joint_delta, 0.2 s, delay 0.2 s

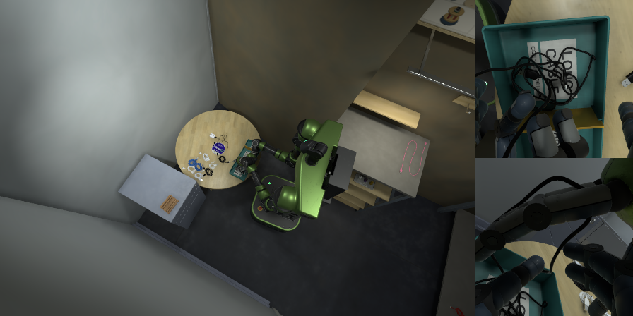R joints 13 -8 88 53 -100 -58, 429 -71 113, 40 91 -9, 64 -21 74, 19, tips 0 -18 145, 12 18 146, -12 18 146. L joints -43 3 98 -19 -66 -151, 444 -73 99, 0 0 -100, 96 -27 0, 126, tips 0 75 146, 12 -74 147, -12 -74 146. Torso joints 441. Base. Camera 243 548 1984, 13 -34 -93, -93 -38 1

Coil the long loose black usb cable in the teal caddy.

R497502499499499501490t500505500i500494501m500494501 Li500500500m500500501 B500500500
